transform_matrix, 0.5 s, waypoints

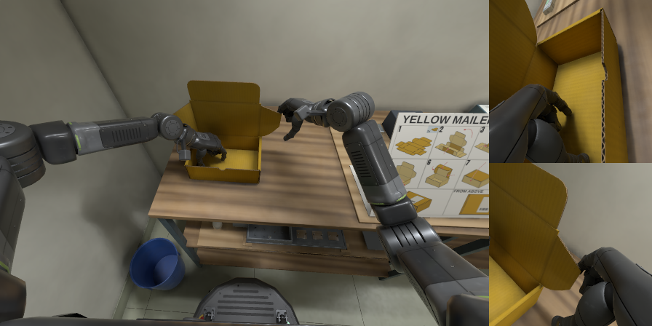R 553 -100 982, 15 33 -93, 92 30 25, 40, tips 15 9 125, 15 85 126, 6 44 74, -10 40 66, -21 39 60. L 526 128 837, 0 0 -100, -45 89 0, 40, tips 15 -8 124, 15 -83 125, 7 -44 74, -10 -40 66, -21 -39 60. Base. Head 2 50. Camera 76 2 1403, 62 2 -78, 3 -100 0
right matrix: -0.367 0.918 0.149 0.553 0.893 0.304 0.332 -0.100 0.260 0.255 -0.931 0.982; gripper: 0.040; thumb: 0.015 0.009 0.125; index: 0.015 0.085 0.126; middle: 0.006 0.044 0.074; ring: -0.010 0.040 0.066; little: -0.021 0.039 0.060
left matrix: -0.892 -0.452 0.004 0.526 -0.453 0.892 -0.003 0.128 -0.002 -0.005 -1.000 0.837; gripper: 0.040; thumb: 0.015 -0.008 0.124; index: 0.015 -0.083 0.125; middle: 0.007 -0.044 0.074; ring: -0.010 -0.040 0.066; little: -0.021 -0.039 0.060
base: 0.000 0.000 0.000
head: 0.030 0.881

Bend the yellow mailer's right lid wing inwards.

right matrix: -0.368 0.919 0.144 0.519 0.893 0.306 0.331 -0.079 0.260 0.251 -0.933 0.982; index: 0.015 0.084 0.126; little: -0.021 0.039 0.059
left matrix: -0.891 -0.453 -0.002 0.524 -0.453 0.891 0.000 0.130 0.002 0.001 -1.000 0.822; gripper: 0.038; thumb: 0.015 -0.015 0.125; index: 0.013 -0.091 0.125; little: -0.021 -0.040 0.060
